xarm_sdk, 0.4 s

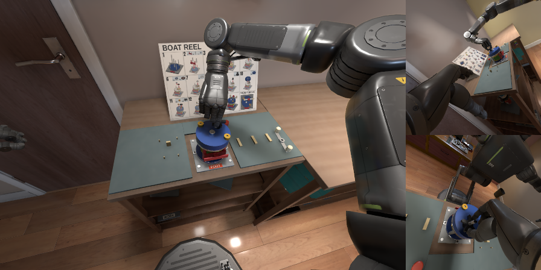R 477 -147 144, 0 0 -100, -95 33 0, 10, tips 14 30 125, 15 67 126, 7 43 74, -10 40 66, -22 39 60. L 389 345 186, 21 -45 -86, -37 78 -50, 96, tips 15 12 123, 21 -106 124, 4 -106 125, -13 -107 122, -28 -104 102. Base. Head -13 40. Camera 156 -16 462, 63 -17 -76, -22 -97 4
right.set_servo_cartesian([477.2, -147.0, 143.5, -179.8, -0.1, -109.0])
right.set_gripper_position(89)
right.move_thumb(13.8, 29.9, 125.0)
right.move_index(15.2, 66.7, 125.8)
right.move_middle(6.6, 43.3, 74.3)
right.move_ring(-9.6, 40.3, 65.6)
right.move_little(-21.6, 39.1, 59.8)
left.set_servo_cartesian([388.9, 345.4, 185.7, -149.9, 0.0, -154.9])
left.set_gripper_position(850)
left.move_thumb(15.1, 12.0, 123.1)
left.move_index(21.1, -105.7, 124.2)
left.move_middle(4.0, -106.2, 125.3)
left.move_ring(-12.5, -106.9, 121.6)
left.move_little(-28.1, -104.4, 102.2)
base.move(0.0, 0.0, 0.0)
head.move(-13.0, 40.0)

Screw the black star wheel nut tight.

right.set_servo_cartesian([479.3, -150.5, 143.2, -179.8, -0.2, -164.4])
right.set_gripper_position(0)
right.move_thumb(16.5, 48.1, 118.6)
right.move_index(18.3, 46.8, 119.5)
right.move_middle(6.6, 43.3, 71.3)
right.move_ring(-9.6, 40.3, 63.1)
right.move_little(-20.6, 39.1, 57.8)
left.set_servo_cartesian([388.8, 344.6, 186.4, -149.9, 0.1, -154.9])
head.move(-13.2, 39.9)
